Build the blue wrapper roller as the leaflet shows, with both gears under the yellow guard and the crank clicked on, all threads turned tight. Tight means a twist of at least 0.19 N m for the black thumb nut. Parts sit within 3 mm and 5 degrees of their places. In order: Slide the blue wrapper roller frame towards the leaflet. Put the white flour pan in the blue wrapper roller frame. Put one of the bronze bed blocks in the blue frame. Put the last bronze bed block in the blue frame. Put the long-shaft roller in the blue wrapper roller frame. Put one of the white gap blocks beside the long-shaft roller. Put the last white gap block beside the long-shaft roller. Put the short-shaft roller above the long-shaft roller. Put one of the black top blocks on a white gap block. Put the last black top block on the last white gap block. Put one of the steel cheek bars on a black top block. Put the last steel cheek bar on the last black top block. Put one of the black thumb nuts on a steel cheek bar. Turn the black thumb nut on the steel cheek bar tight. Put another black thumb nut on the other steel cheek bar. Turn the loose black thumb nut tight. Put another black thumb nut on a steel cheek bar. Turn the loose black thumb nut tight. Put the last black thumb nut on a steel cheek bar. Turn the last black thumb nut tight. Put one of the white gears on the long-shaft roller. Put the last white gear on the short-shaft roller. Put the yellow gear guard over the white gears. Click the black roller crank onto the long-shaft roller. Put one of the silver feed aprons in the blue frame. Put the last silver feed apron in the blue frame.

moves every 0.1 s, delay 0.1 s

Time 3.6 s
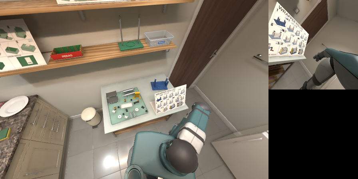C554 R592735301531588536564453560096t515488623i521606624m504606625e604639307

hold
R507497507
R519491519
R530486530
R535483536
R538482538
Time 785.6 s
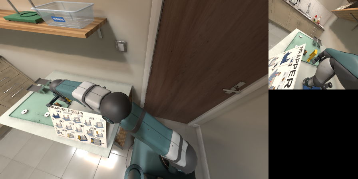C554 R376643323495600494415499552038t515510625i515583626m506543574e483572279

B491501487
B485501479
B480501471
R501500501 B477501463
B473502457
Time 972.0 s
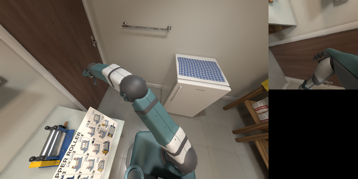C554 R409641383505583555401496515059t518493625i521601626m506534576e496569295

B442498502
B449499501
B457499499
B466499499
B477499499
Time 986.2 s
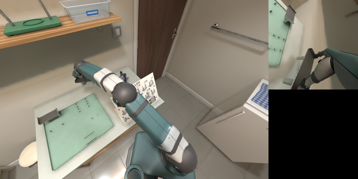C554 R393637376506587548401500511067t523489623i523606624m506535576e486580293

B500500413
B500500415
B500500418
B500500421
B500500425
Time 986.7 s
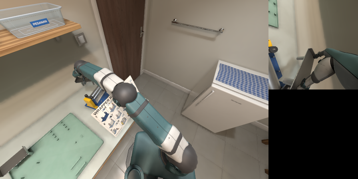C554 R393637376506587549401500511067t523489623i523606624m506535576e486580293

B500500430
R500499499 B500500436
B500500442
R500499499 B500500448
R500499499 B500500454
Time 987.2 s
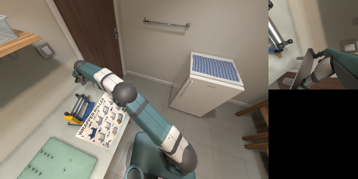C554 R393637376506587548401500511067t523489623i523606624m506535576e486580294

B500500462
B500500470
R500500499 B500500478
B500500486
R499499499
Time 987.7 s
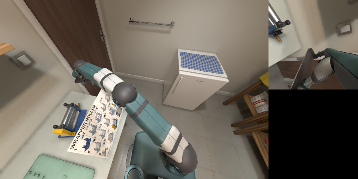C554 R393638375505587548401500511067t523489623i523606624m506535576e487580294

B505500499
R500499499 B513500501
B524500501
R501500502500500500500 B534500501
B544500502
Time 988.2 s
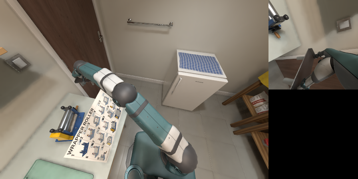C554 R393637376505587549401500511067t523489623i523606624m506535576e487580293

B551500502
B558500502
B564500502
B568500502
B571500501
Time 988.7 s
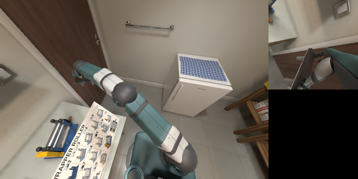C554 R393637375505587549401500511067t523489623i523606624m506535576e487580291

B572500501
B571500501
B569500501
B566500501
B561500501
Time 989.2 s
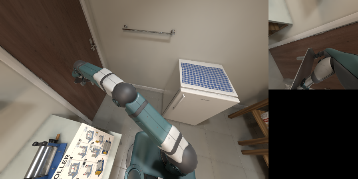C554 R393637375505587548401500511067t523489623i523606624m506535576e487580291

B554500501
B547500501
B538500501
B529500500
B519500500
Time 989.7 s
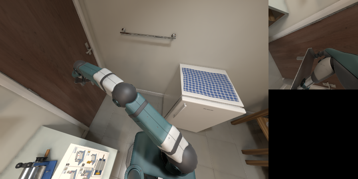C554 R393638375505587548401500511067t523489623i523606624m506535576e487580293

hold
B504500503
B506500508
B511500517
B516500525
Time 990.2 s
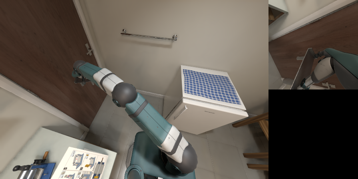C554 R393637375505587549401500511067t523489623i523606624m506535576e488580295

B522501533
R500499499 B527501541
R500500500 B532501547
B536502553
R499499499 B540502560
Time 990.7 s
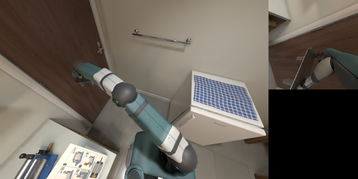C554 R393637375505587549401500511067t523489623i523606624m506535576e488580294

B543503564
B547503569
B550503573
R500500500 B553504577
B555504581
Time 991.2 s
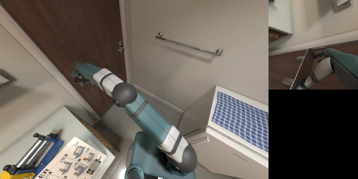C554 R392637375505587548401500510067t523489623i523606624m506535576e488580293

R499500498 B557504584
B558505584
B559505587
B559505586
B559505585
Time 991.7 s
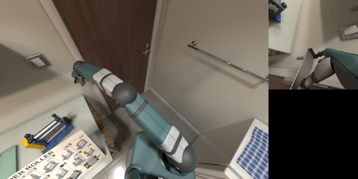C554 R392638375505587548401500510067t523489623i523606624m506535576e488580293

B559505586
B557505584
B556505582
B554504578
B552504574
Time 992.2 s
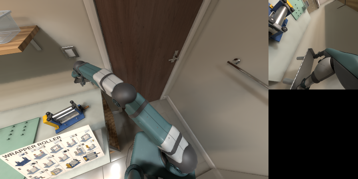C554 R392637375505587548401500510067t523489623i523606624m506535576e488580293

B549504571
R500499499 B546504567
B542503560
B538503554
B534502549
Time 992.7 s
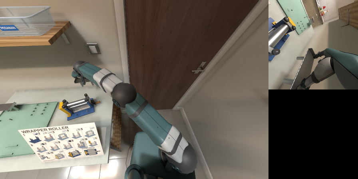C554 R392638375505587548401500511067t523489623i523606624m506535576e488580294

R500499499 B529502542
B524502535
R501499500 B520502529
B515501521
B510501513
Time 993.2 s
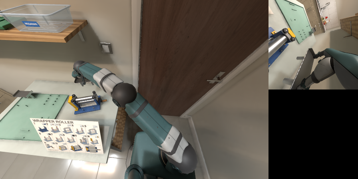C554 R393638375505587548401500511067t523489623i523606624m506535576e488580294

R501499500
hold
hold
hold
hold
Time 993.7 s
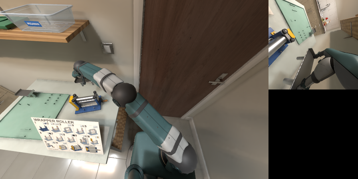C554 R393638375505587549401500511067t523489623i523606624m506535576e487580295

hold
hold
hold
hold
R497513498 B500500500
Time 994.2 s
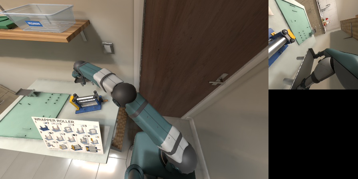C554 R393638375505587549401500511067t523489623i523606624m506535576e487580295

R494527497501499500500
R491539496501498501500
R490544495501498501500
R489546494501498501500
R489545495501498501500
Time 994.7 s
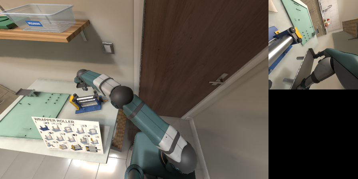C554 R389655374504587550400499508067t523489623i523606624m506535576e484586295

R491538496
R494528496501499501500
R497514497
hold
R500499500500500500500
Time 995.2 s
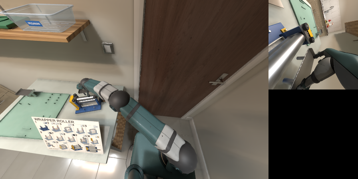C554 R385670372501586551400498506067t523489623i523606624m506535576e481595296

hold
hold
hold
hold
R502500494500499500500
R503501488
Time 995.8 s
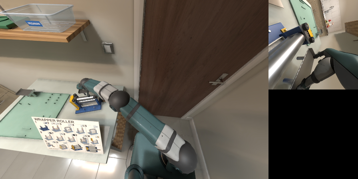C554 R385670372502586551400498506067t523489623i523606624m506535576e481596296

R503500485500498500500
R503501486
R502501491
R501500496
hold
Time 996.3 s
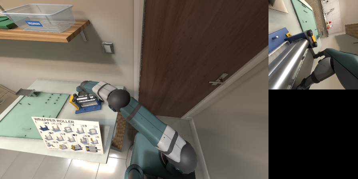C554 R387670366500586551400498504067t523489623i523606624m506535576e481590294

hold
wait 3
R501501500
R501503500
R501504500
R501503500
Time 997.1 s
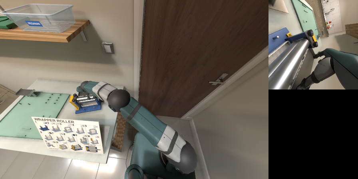C554 R387671366501586551400498504067t523489623i523606624m506535576e481590294

R501503500
R500503500
R500502499
R500500499
hold
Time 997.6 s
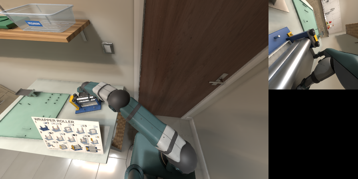C554 R387673366501586551400498504067t523489623i523606624m506535576e481591294

hold
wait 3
R501504500500500501500
R501508499501500501500
R501511499501500501500
R500510499
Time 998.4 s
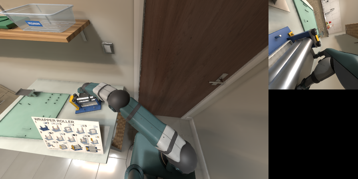C554 R387675366500586551400497504067t523489623i523606624m506535576e481591294

R500508499
R500505500
R500503500
hold
hold
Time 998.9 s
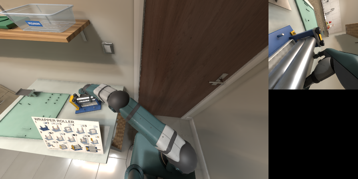C554 R387678366499586552400497504067t524488623i522606624m506535576e480593295

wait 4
Rt491506501i498491503
Rt490507501i497486504
R500499499501499500500t490506500i497483504
R500499499t495501500i499493502
R500500499500500500500i501504499
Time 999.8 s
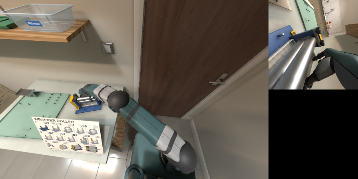C554 R387678366499585552400497504054t514494624i519592628m506535576e480593295

Ri502509498
hold
Ri501507498
hold
hold
R500483499
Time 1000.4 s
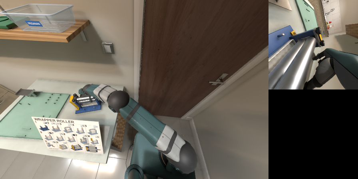C554 R387679366499585552400497504059t513492624i521599626m506535576e480593295

R498466497501499500500
R491460489505495501500
R483465479509491502500
R477474473512488503500
R475479470514487503500
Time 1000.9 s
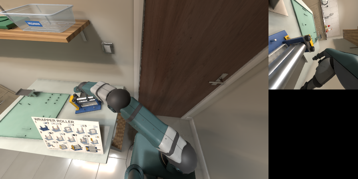C554 R383665362494582557400495497060t513492624i521599626m506535576e481585291

R475483469515487503500
R474483468515487504500
R474483468515488504500
R474483469515488504500
R476485472513490504500
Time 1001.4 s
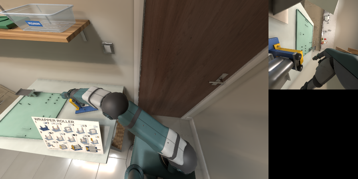C554 R369654347474564573404493472060t513492624i521599626m506535576e480580282

R481489477510492503500
R489494486506495502500
hold
hold
hold
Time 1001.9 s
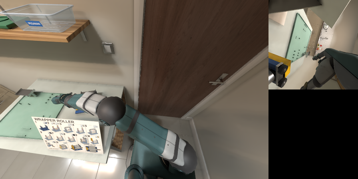C554 R361649337463551578409494460060t513492624i521599626m506535576e477579278

B499500498
B496500493
B490500486
B485500479
R501499500 B480500471
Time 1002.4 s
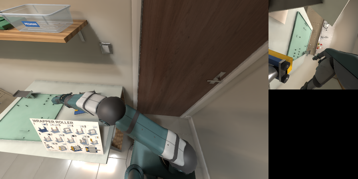C554 R361649337463551578409494460060t513492624i521599626m506535576e477579278

R501499501500500500500 B475501464
B470501457
B466501451
B461502445
R501500501 B457502438
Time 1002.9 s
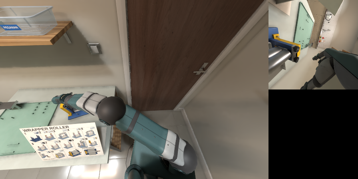C554 R361648338463551578408494460060t513492624i521599626m506535576e477579279

B454503433
B451503428
B448504424
B446504421
B444504418
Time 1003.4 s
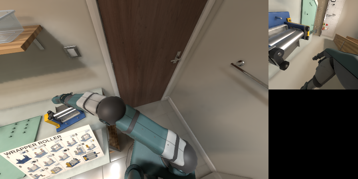C554 R361649338463551578408494460060t513492624i521599626m506535576e477579279

B442505417
R501500501 B441505414
B441505414
R500500500500500500500 B441505414
B440505414
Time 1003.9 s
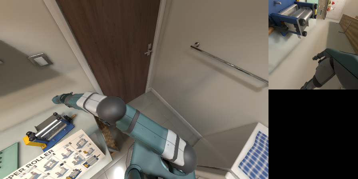C554 R361648338463551578408494460060t513492624i521599626m506535576e477579279

R500500500 B441505415
B443505417
B445505419
B446505423
B448504427
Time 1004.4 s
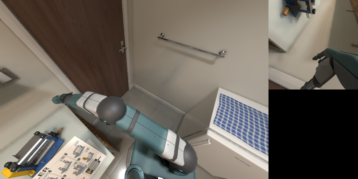C554 R361649338463551578408494460060t513492624i521599626m506535576e477579279

B452504432
B455504436
R500500501 B459503441
B463503449
B468502455
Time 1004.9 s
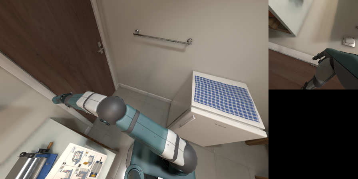C554 R361648338463551578408494460060t513492624i521599626m506535576e477579279

R500500501 B472502462
R500500500 B477502469
B482501476
R500500499 B487501485
R499500500 B492501490
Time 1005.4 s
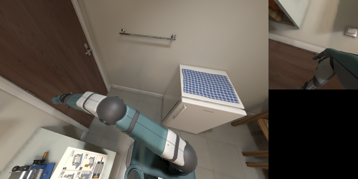C554 R361648338463551578408494460060t513492624i521599626m506535576e477579279

B496501495
B495501498
R501500500 B488501498
B479501499
B469501502
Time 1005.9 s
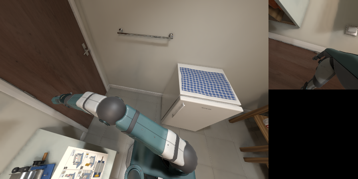C554 R361649337463551578408494460060t513492624i521599626m506535576e477579278

B461500506
B454500507
B447500506
B441499505
B436499505
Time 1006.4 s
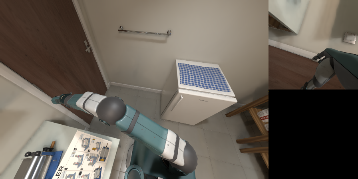C554 R361649337463551578409494460060t513492624i521599626m506535576e478579280

B432499504
B428499502
B427499501
B427499500
B427499499
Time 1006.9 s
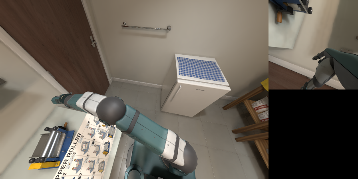C554 R361648337463551578409494460060t513492624i521599626m506535576e478579282

B428499498
B431499497
B435499497
R500500501500500500500 B440499497
B446499496
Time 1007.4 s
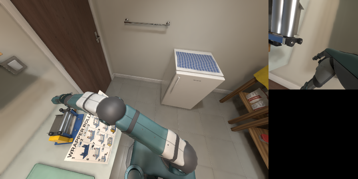C554 R361649337463551578408494460060t513492624i521599626m506535576e478579281

B452499496
B460499496
B468499496
R501500501 B476499496
B485499497
